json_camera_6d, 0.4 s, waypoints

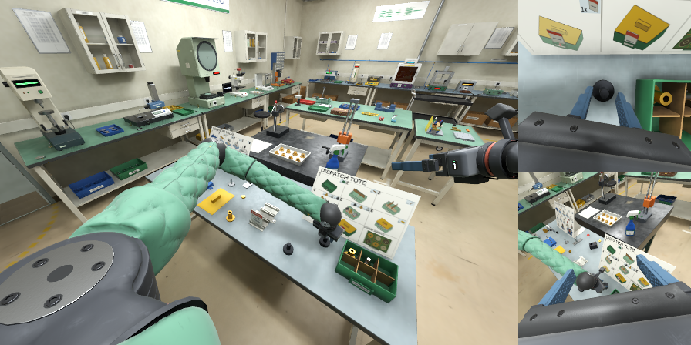R 401 -27 438, -19 -3 98, 97 -18 18, 110. L 309 292 792, 25 64 72, 68 42 -60, 42. Base. Camera 758, -1 -82 -57
{"right": {"position": [0.401, -0.027, 0.438], "rotation": [-0.172, -0.983, -0.060, 0.967, -0.180, 0.181], "gripper": 0.110}, "left": {"position": [0.309, 0.292, 0.792], "rotation": [0.690, -0.641, 0.336, 0.681, 0.417, -0.602], "gripper": 0.042}, "base": [0.000, 0.000, 0.000]}

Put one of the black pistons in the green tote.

{"right": {"position": [0.401, -0.026, 0.438], "rotation": [-0.172, -0.983, -0.061, 0.967, -0.181, 0.181], "gripper": 0.110}, "left": {"position": [0.313, 0.302, 0.805], "rotation": [0.689, -0.643, 0.334, 0.681, 0.417, -0.603], "gripper": 0.042}, "base": [0.000, 0.000, 0.000]}
